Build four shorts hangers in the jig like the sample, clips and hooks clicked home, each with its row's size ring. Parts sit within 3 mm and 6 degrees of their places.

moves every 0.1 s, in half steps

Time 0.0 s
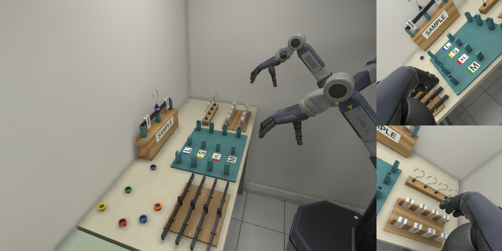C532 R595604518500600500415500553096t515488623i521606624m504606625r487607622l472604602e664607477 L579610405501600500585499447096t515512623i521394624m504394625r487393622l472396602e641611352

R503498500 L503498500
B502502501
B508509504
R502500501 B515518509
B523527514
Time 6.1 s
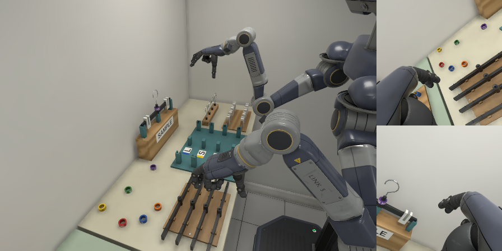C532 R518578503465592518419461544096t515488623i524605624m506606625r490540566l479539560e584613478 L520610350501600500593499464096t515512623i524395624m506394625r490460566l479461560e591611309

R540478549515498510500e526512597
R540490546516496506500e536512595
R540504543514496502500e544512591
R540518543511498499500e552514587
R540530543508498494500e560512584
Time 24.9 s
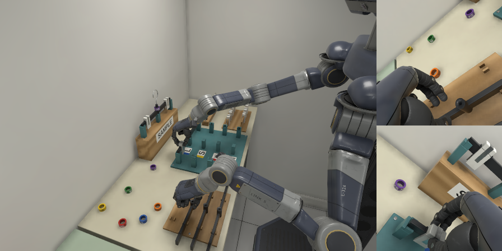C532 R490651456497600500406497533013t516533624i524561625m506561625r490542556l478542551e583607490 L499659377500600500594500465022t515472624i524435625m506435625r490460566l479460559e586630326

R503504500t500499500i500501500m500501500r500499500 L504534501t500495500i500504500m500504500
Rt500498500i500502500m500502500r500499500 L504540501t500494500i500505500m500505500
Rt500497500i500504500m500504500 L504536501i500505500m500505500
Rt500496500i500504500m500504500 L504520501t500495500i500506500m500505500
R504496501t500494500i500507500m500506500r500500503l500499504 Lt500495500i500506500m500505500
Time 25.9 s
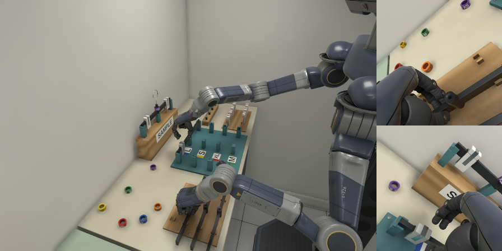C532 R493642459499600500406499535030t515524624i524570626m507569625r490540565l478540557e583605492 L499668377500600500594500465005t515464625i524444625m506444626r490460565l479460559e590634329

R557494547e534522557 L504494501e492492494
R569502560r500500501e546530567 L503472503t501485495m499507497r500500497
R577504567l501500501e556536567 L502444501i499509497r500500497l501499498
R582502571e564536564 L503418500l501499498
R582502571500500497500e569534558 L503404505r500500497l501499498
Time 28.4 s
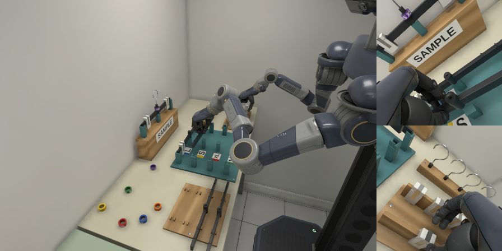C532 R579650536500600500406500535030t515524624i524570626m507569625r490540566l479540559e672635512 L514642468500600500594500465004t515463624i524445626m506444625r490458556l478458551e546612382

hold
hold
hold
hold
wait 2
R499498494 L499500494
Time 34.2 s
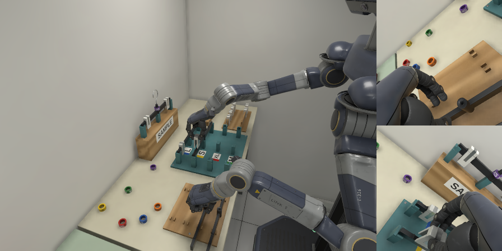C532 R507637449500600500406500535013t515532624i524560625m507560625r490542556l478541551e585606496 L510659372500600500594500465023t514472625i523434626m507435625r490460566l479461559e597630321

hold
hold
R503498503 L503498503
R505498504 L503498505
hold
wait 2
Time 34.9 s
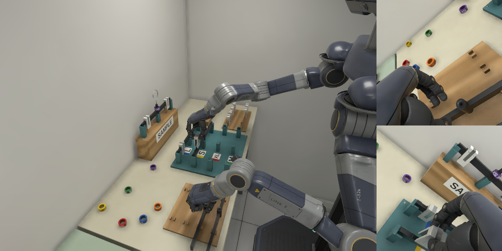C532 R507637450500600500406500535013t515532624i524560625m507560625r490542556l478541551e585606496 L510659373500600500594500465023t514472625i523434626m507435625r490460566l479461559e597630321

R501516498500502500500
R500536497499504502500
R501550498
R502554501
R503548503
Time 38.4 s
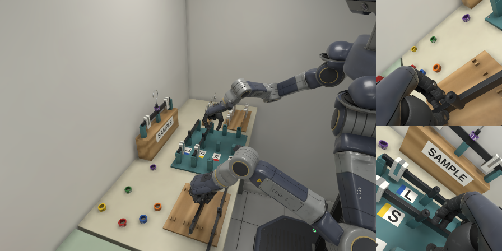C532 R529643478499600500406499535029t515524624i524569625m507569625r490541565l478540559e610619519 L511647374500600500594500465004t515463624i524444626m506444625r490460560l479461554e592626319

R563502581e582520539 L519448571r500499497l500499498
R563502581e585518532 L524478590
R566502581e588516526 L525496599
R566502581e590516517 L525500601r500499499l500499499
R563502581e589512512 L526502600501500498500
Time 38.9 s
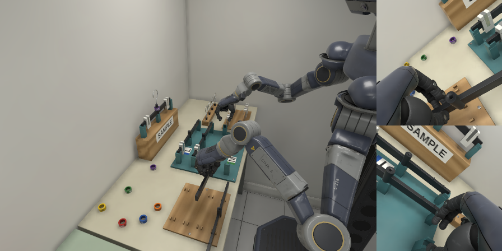C532 R547643500500600500406500535029t515524624i524569625m507569625r490540566l479539560e634624527 L517640398500600500594500465004t515463624i524444626m506444625r490459557l479460552e575623326

R561500580e587510505 L525502599
R564500579e585508501 L523504597r499499499l500499499
R565502578e582506495 L526502597
R564502579e579504490 L526502597
R563500578e571500486 L525502599
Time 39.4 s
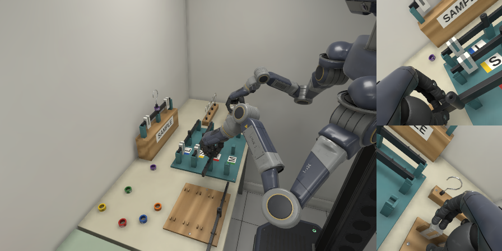C532 R564644522500600500406500535029t515524624i524569625m507569625r490540566l479539560e658627526 L523641425500600500594500465004t515463624i524444626m506444625r490458556l478458551e559622344

R563500578e567498485 L523502597
R564502579e560496485 L524502596
R563504578e555496484 L524502596
R561508574e545496483 L524502593
R546522557e532502480 L522502580
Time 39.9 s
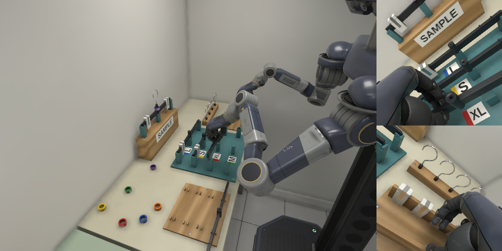C532 R581645544500600500406500535029t515524624i524569625m507569625r490540566l479539560e675626521 L530642452500600500594500465004t515463624i524444626m506444625r490458556l478458551e549618369

R529532534 L517500561
R513522513 L508500530
hold
R501498496 L501498496
R501498496500500500500
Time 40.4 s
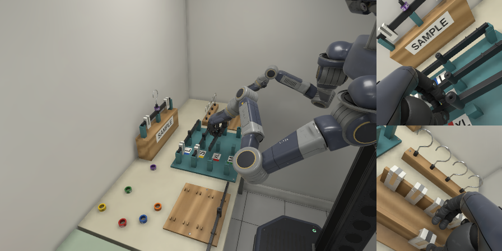C532 R585650549500600500406500535029t515524624i524569625m507569625r490540566l479539560e678628518 L532642461500600500594500465004t515463624i524444626m506444625r490458556l478458551e548617377

R501498498
hold
hold
hold
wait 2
R501498496 L501500496
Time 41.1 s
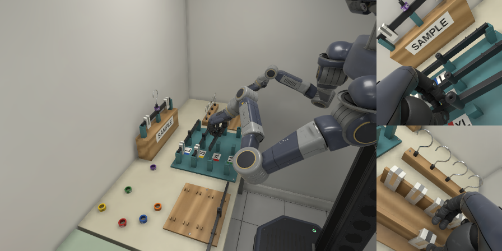C532 R585650549500600500406500535029t515524624i524569625m507569625r490540566l479539560e678628518 L532642461500600500594500465004t515463624i524444626m506444625r490458556l478458551e548617377

R499498494 L499500494
hold
hold
hold
L501506496503498500500
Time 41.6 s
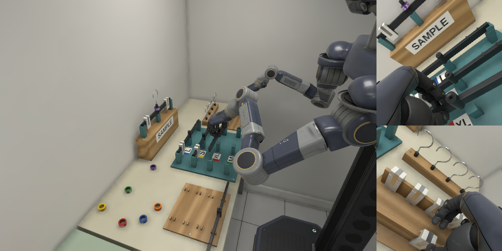C532 R584650549500600500406500535029t515524624i524569625m507569625r490540566l479539560e677628518 L531643461500600501594500465004t515463624i524444626m506444625r490458556l478458551e548617376

R501500498 L501516496504494501500t503482493i498511495m499508496r500499500
R503514497 L500522497t503481493i498512495m499509496
R503526497t500504500i500496500m499495500 L501522498
R501530498i500495500 L501520498r500499500
R501526498t500504500m500494500 L500520497
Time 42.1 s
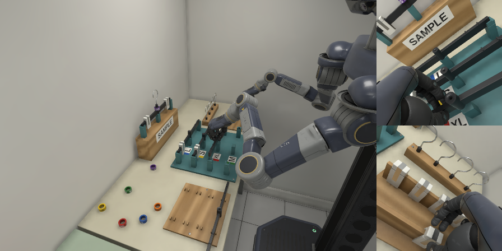C532 R584656549500600500406500535022t515527624i524565625m506565626r490540566l479539560e678630515 L531649461499600502594501467004t515463624i525445625m506444625r490457556l478458551e550620375

R503514497t500504500i500495500m500494500 L501520496e504504493
Rt500504500i500495500m500495500 L503518497e502502494
R500498497i500495500m500494500 L503510500501500498500
Rt500504500m500499499 L502506501
Rt501506498i499497499m500496498r500500499l500500499 L502506501504500498500
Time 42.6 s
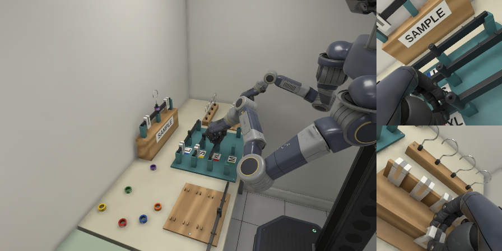C532 R584657549500600500406500535015t515530625i524560626m506560626r490540566l479539560e678631514 L531652461500600502595500467004t515463624i525445625m506444625r490457556l478458551e551621374

R503494497t501514496i498494498m499493497r500500497l500500497 L503510497506500499500t502485495i497509497m500506497
R503470497t502520493i498491496m499490495l501500497 L501510496506500499500t501495499i499503499m500502499
R501440498r500500497 L499506494504500498500t500501500i500499500m500499500
R499414494i499490497m500489496r500500497l501501497e494460547 L501504496t500502500i501498500m500498500
R494404485m500490496e490452556 Lt500503500i500497500m500497500
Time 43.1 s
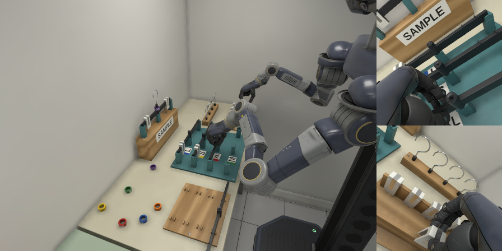C532 R584646548500600500406500535013t515532624i524560625m506559625r490540562l479539556e677626520 L531655461502600506595500468007t515465625i525443626m506443625r490457556l478458551e553623372

R479422457r500500497e476462548 Lt500504500i500496500m500496500
R462450430r500501497l500500498e461478535 L500494497t500507500i500492500m500493500r500502503l500502504
R452474414e450490526 L500476497499502502500t500505500i500493500r500503504l500501503
R449490405t502519493r500501497l500500498e442498522 L501456496493504502500t500503500i499495500r500502506l501502506
R448498403e434500520 L500452484490504502500
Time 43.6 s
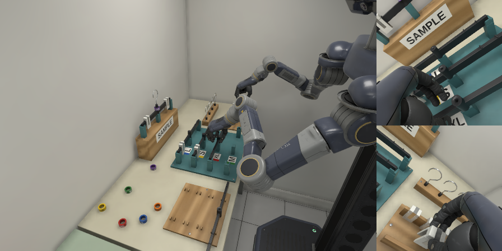C532 R572633527500600500406500535012t515532624i524559625m507560626r490541558l479540553e666620529 L531649460501600503594500466022t515472624i524435626m506435625r490460561l478460555e551621373

R448500403e422498519 L498458467493504502500r500500502l500500503
R448500403r500501499l500501499e415494515 L495476444r500500502l500500502
R447498401e406492510 L493492421r500500502l500500502
R447498401e398490504 L493502406
R448498403t502519494r499501499l500501499e394488496 L491504399r500500502
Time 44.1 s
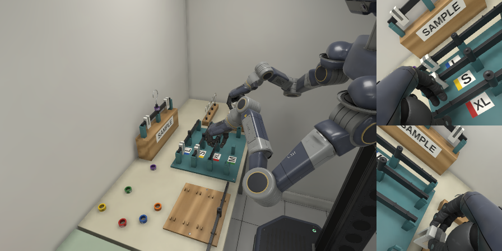C532 R557634501500600500406500535012t515532624i524559626m507560626r490542557l478541552e642619533 L529645441500600501593500464022t515472625i524435626m506435625r490459564l478460559e553622360

R450498404e393488484 L492504397r500500502e543514408
R450498404e392486473 L492504397l501501501e550510409
R449500405e394484464 L490504396e560508412
R447500404e399482455 L490504396e569506417
R447498404e404482446 L490504396e575504422
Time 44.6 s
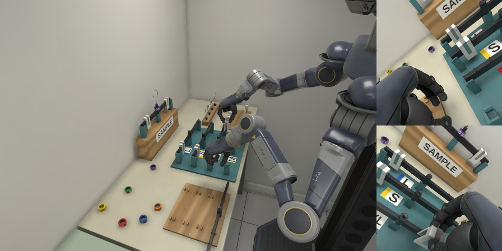C532 R543634475500600500406500535013t515532624i524559625m507560626r489543556l478542551e613614525 L526646413500600501593500464022t515472625i524435626m506435625r490460566l479461560e569625334

R450498404e409480440 L492504397e579500430
R450498407e419480435 L492504397e581496437
R450498407e425480430 L490504396499498502500e583492444
R454500412e437480429 L490504396e581488453
R459502424e450482435 L492506397
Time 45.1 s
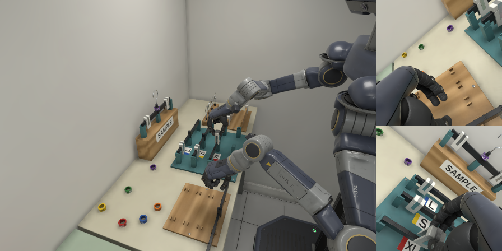C532 R530634452501600500406501535013t515532624i524559625m507560626r489543556l478542551e591609507 L524648387500600501594500465022t515472625i524434626m506435625r490460566l479461560e592624317

R469512443500500503500e468490450 L492516403
R481522463 L493530414
R493516484 L498544443
L499550473
L501534493
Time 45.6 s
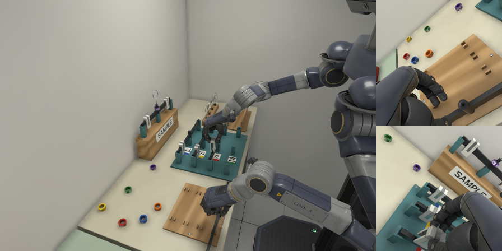C532 R524637442500600500406500535013t515532624i524559625m507560626r489543556l478542551e587608499 L522658368500600501594500465022t515472625i524435626m506435625r490460566l479461560e609624314

hold
hold
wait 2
R503500503
R505500504 L502496504
L503496505
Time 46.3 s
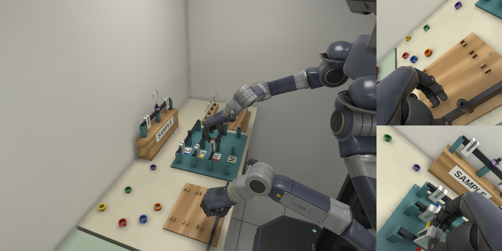C532 R525637443500600500406500535013t515532624i524559625m507560626r489543556l478542551e587608500 L522659368500600500594500465022t515472625i524434626m506435625r490460566l479461560e609625315

R503498503
R503498503
hold
R502500501
R502514501
R502532501500502503500
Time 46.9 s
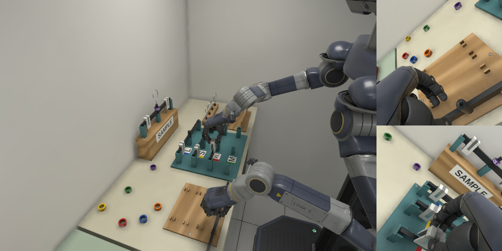C532 R525639443499600500406499535013t515532624i524559625m507560626r489543556l478542551e588609500 L522659368500600500594500465022t515472625i524435626m506435625r490460566l479461560e609625315

R502546501
R502554501
R502548501
R503538500e507512501
R504532501e506508502
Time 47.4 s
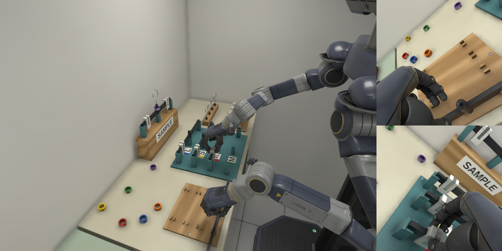C532 R524651443498600500407498536012t515532624i524559625m507559625r489543556l478542551e591615500 L522659368500600500594500465022t515472625i524434626m506435625r490460566l479461560e609625315

R503528503
R503530503
R503524503 L499502502
R504504501
R504488501
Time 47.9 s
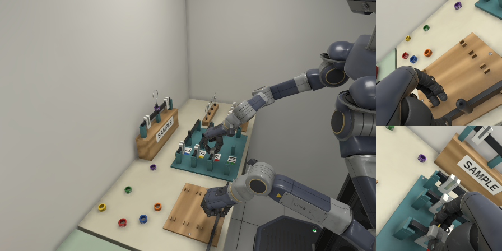C532 R524652443498600500407498536013t515531624i524559625m507559625r489543556l478542551e591615500 L522659368500600500594500465022t515472625i524434626m506435625r490460566l479461560e609625315

R504486501
R504488501
hold
hold
hold
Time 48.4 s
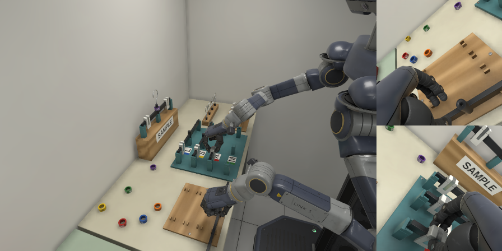C532 R524651443498600500407498536013t515531624i524559625m507559625r489543556l478542551e591615500 L522659368500600500594500465022t515472625i524434626m506435625r490460566l479461560e609625315

R502504501t502516495i498493497m499491496 L504518501
R503510500t501506499i499497499m500497499 L507536501t500495500i500506500m500504500
Rt500499500i500501500m500501500 L506540499t500494500m500505500
Rt500498500i501502500m500502500 L504534501i500507500
Rt500497500i500503500m500503500 L504520501t500495500i500507499m500505500
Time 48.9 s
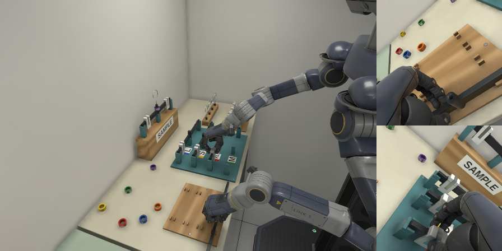C532 R524652443498600500407498536016t515529624i524561626m507561625r489543556l478542551e591615500 L523667368500600500594500465012t515467625i524440626m506439625r490460566l479461560e612628317

R503496503t500496500i500504500m500504500 Lt500495500i500507500m500505500
R503476503t500494500i500508500m500508500r500498503l500499501 Lt500495500i500506500m500505500
R503454503500500497500t500497500i500507500r500498506l501498505 Lt500499500i500500499m500505500
R508452512r501498506l501499504e491476511 L503500500t500496498i499504498m500501499
R515464526r500500503l501498504 Lt501490496i498507497m500503497r500500498l500499498
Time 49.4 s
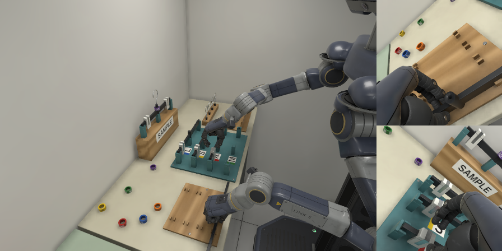C532 R525644445500600500407500536030t514524624i524569625m507569625r490540562l478540555e590612500 L523668368500600501594500465006t515465625i524444626m506443626r490460566l479461560e613628318

R527480549500498500500r500500502l500499504 Lt501485494i498510497m500505496r500500497l501500497
R539494566r500500502l500499504 L503494500t501484495m500506497
R548500584e557516566 L503472503r500500497l501500497
R551502592r500500502e569516570 L503446503t501486496r500500497
R554502594r500500502e578516565 L503420503t501486495l500500497
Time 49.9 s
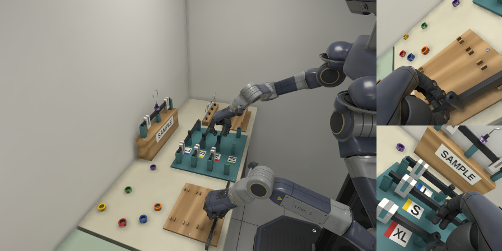C532 R537643465499600500406499535030t514524624i524569625m507569625r490540564l478539559e603615516 L523660368500600500594500465004t515463624i524445626m507443625r490460561l479461555e611627316

R554500594r500500502 L505406504r500500497l500500498
R553500596 L509406520e450462476
R553502596 L515420544t502485495r500499497l500499498e437466484
R554502594 L523450569
R553502596e603506529 L528478588
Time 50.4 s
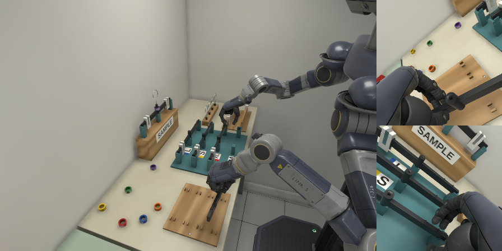C532 R551643491499600500406499535030t514524624i524569625m507569625r490540566l478539559e630620529 L526641379500600500594500465004t515463624i524445626m507443625r490459558l479460552e598619312

R553502596e604500522 L532494596r500499498l500499499
R554502594e602500512 L532500596500502500500
R554502594e598498504 L532502596
R553502593e593496497 L532502596t503485495r499499499l500499499
R553500593e587492492 L532502596
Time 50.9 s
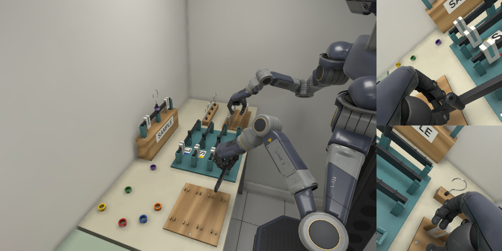C532 R565644517500600500406500535030t514524624i524569625m507569625r490540566l478539559e658620532 L534641406500600500593500464004t515463624i524445626m507443625r490458556l478459551e576622324

R553500596 L532504596
R553500596 L532504596
R553502593 L532502596e432498597
R553502593 L533502595501500498500e441492602
R553500593 L531504594e454494602
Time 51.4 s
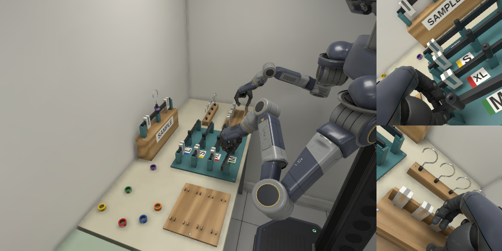C532 R579644544500600500406500535030t514524624i524569625m507569625r490540566l478539559e677618527 L543642433500600500594500465004t515463624i524445626m507443625r490458556l478458551e557622349

R553502593 L531502594e464494606
R551506589500500500500 L530502592e474490603
R540522567 L526502579
R525532542 L521502559
R512522517 L513500529
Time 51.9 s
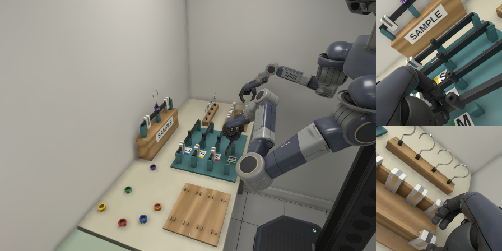C532 R590650563500600500406500535030t514524624i524569625m507569625r490540566l478539559e683617524 L549643454500600500594500465004t515463624i524445626m507443625r490458556l478458551e550620374

R503506503
L501498496
hold
hold
hold
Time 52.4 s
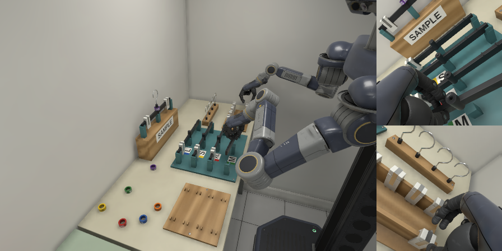C532 R590650563500600500406500535030t514524624i524569625m507569625r490540566l478539559e683617524 L549643454500600500594500465004t515463624i524445626m507443625r490458556l478458551e550620375

hold
hold
R499496494 L499500494
L498500493
R501498496
hold
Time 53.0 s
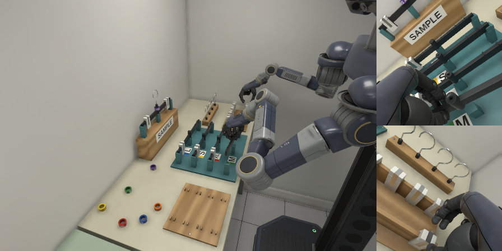C532 R589650562500600500406500535030t514524624i524569625m507569625r490540566l478539559e683617524 L549643454500600501594500465004t515463624i524445626m507443625r490458556l478458551e551620375

hold
R503514497 L501506498500492500500
R503528497t501504500i499496500m500496500 L501516498501486498500t504481493i497511496m499508496r500499500
R501530498t501505500i499495500m500495500 L501522498t504480492m499509496
R501524498t500505500i500495500m500495500e499506494 L501522496i497512495
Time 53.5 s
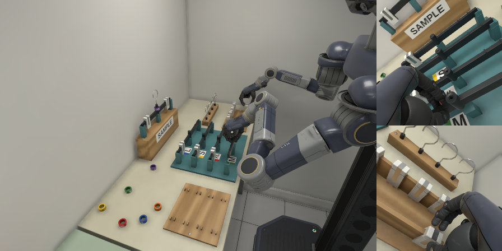C532 R589655562500600500406500535024t515527624i524566625m506566625r490540566l478539559e683620522 L549646454501600501595500470004t515463624i524445626m507444625r490457556l478458551e552622375

R501514496t500504500i500495500m500495500 L501520496
Rt500504500i500495500m500495500 L501520498
Rt500504500i500495500m500495500 L501520498
Rt500499500i500494500m500494500 L501518498e501502493
Rt500505499i500498499m500498499 L501512498502500501500
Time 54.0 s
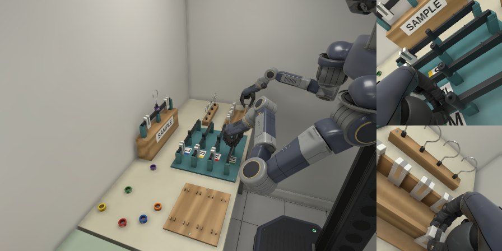C532 R589657562500600500406500535015t515530625i524560626m507560626r490540566l478539559e683620522 L549652454501600501595500470004t515463624i524445626m507444625r490457556l478458551e554624373

R501494498t501513496i499495498m499495497r500500498l501501498 L502506501
R504474498t502521493i498492497m499493496r500500497 L503506500504498498500
R503446497t502521493i498491497m499491496l501501497 L503508497505498497500t503485495i498509497m499507497
R499420494i498490496m500490496r500500497 L501508496506500499500t501495499i499503499m500502499
R496406489r500500497l500500498e497452534 L499508494506502499500t500501500i500499500m500499500
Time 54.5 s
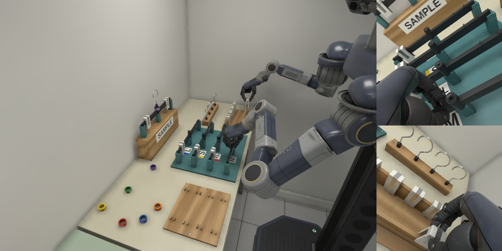C532 R589644562500600500406500535013t515532624i523560625m506560625r490540562l479540556e683616525 L549654454501600505596500471005t515464625i524445626m507443625r490457556l478458551e555626371

R488418464l500500498e496458530 Lt500502500i500498500m500498500
R478442435r500500497l500500498e491476521 Lt500503500i500497500m500496500
R471470416e483492514 Lt500504500i500496500m500496500
R466488407i499490497r500501497l500501498e477502512 L501496498t500507500i500491499m500493500r500502503l500502504
R464498402e469506513 L501474498t500505499m500495500r500503504l500501503
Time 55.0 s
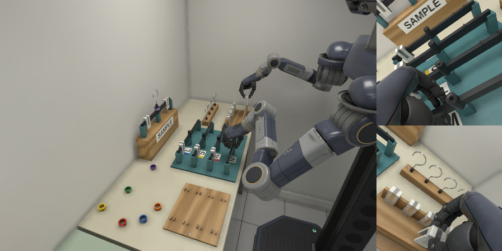C532 R582633542500600500406500535013t515532624i524560625m507560625r490541558l478541553e681610530 L549654454502600505596500470018t515470625i524438626m507437625r490458557l478459553e555626370

R465500401e459504515 L501450496t500502500i500496500m500498501r500501505l501502506
R467498402r500501498l500501498e449504517 L493440489t500508500i500492500m500492500r500501503l501500503
R467498402e442504520 L481446482t500508500i500492500m500491500l500500503
R464498402e430502522 L464468468r500500502l500500502
R464498402r499501499e418500520 L449490452497500500500r500500502
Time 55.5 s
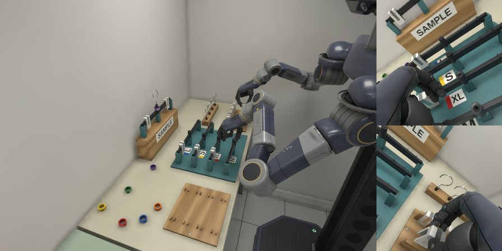C532 R572634516500600500406500535013t515532624i524560625m507560625r490542556l478542551e666611535 L543642449502600505595500470037t515479624i524427625m507427625r490460562l478460558e552622369

R465498401e406498516 L436502439r500500502
R465498401e396498510 L428506433499502502500r500500502l501500501
R465500401e388500500 L425508430r500500502
R467500402e383496491 L424506429r500500502
R466498404e380492481 L424506429499502502500l500501501
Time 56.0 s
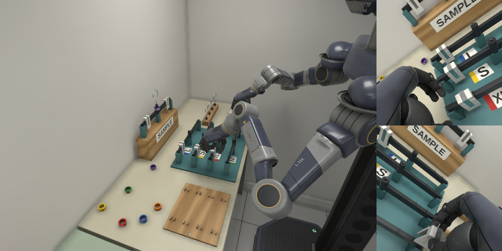C532 R562634489500600500406500535013t515532624i524560625m507560625r490542556l478542551e638611537 L523644431502600504595500469038t515479624i524427625m507426625r490460565l479460559e556621349

R466498404e381492468 L425506430r500500501
R466498404e384492455 L424506432
R466498404e390492445 L424506432499502502500
R467500402e399492437 L425508430
R467500402e407490430 L425508430
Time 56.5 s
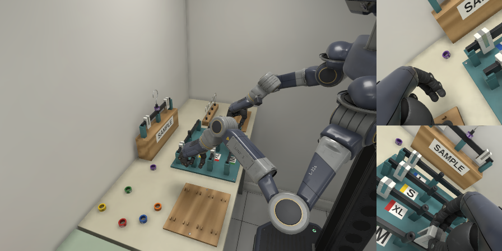C532 R552634463500600500406500535013t515532624i524560625m507560625r490542556l478542551e607609524 L501647412501600502595499467038t515479624i524427625m507426625r490460566l479461560e561619336

R466498404t503520493r500501500e416488425 L425506430499500502500
R466498407e426488423 L424506432499502502500
R471500413e440490425 L426506433499502502500
R476502426e454490433 L426506433
R482512446e473496451 L426506433499500502500
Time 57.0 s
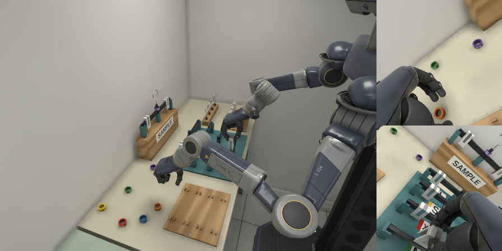C532 R543634439500600500406500535013t515532624i524560625m507560625r490543556l478542551e588605504 L480649393501600501594499466038t515479624i524427625m507426625r490460566l479461560e561614331

R490522465 L427506434497502503500
R497516485 L427506434
L429508436
L435520441499502502500
L446534450
